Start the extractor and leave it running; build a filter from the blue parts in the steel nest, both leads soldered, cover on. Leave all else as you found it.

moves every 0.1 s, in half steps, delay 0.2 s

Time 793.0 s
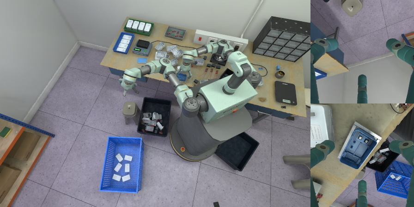C565 R565789457500600503477503403100t500442647i550529647m450529647e632731476 L448754401470594516478509403088t500552647i545474647m455474647e520724428

hold
hold
hold
hold
hold
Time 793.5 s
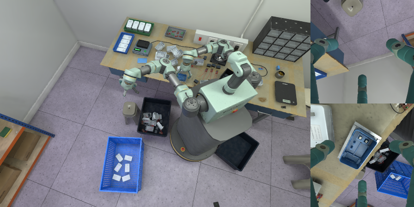C565 R565789457500600503477503403100t500442647i550529647m450529647e632731476 L448754401470594516478509403088t500552647i545474647m455474647e520724428

hold
R515490501500506500500t500505500i496498500m504498500
R531480503501514502500
R558464506499528503500i496498500m504498500
R583448509499540503500t500502500m503498500
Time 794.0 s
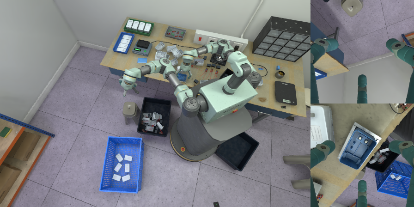C565 R565788457500600503476503403096t500444647i548528647m451528647e632731476 L448754401470594516478509403088t500552647i545474647m455474647e520724428

R609432512498552501500
R627418514498562501500t500499500i497498500m503498500
R640416514498568501500t500504499i491495499m508495499
R647418515498570501500t500501500i498499500m502499500e638476504
R651430516498570501500i502501500m498501500
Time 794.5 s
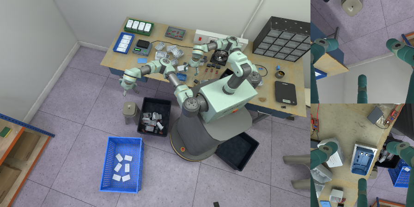C565 R586775460499600503443502418085t500447647i543525647m457525647e653726480 L448754401470594516478509403088t500552647i545474647m455474647e520724428

R656442516498570501500
R660458517500570500500
R663470520500572500500 L501498497
R666476521498572501500
R667478523498572501500
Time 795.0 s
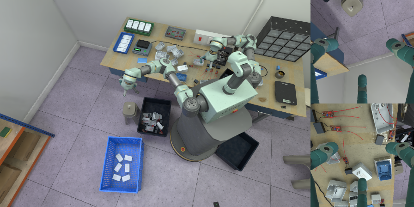C565 R617765464499600502411500454087t500448647i545526647m456526647e684723476 L449754401470594516478509403088t500552647i545474647m455474647e520724428

R667480523498570501500
R667480518499570498500
R668482514499570498500
R666482510499570498500
R666490508500572500500
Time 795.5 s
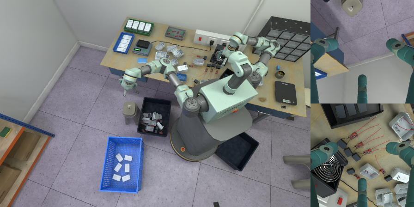C565 R650761468499600501400499502087t500448647i545526647m456526647e718720456 L449754401469594516478509403088t500552647i545474647m455474647e520725428

R666498508500572500500
R662514510500572500500
R656532512500570500500
R650552512500570500500
R646568513499570498500
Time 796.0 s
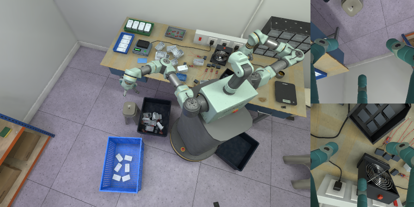C565 R680761470499600501411499545087t500448647i545526647m456526647e736714433 L449754401469594516478509403088t500552647i545474647m455474647e520725428

R646578513499572498500e524482427
R646580513499572498500e517490442
R648578513500572500500e513500455
R651574514500572500500
R652568513500570500500
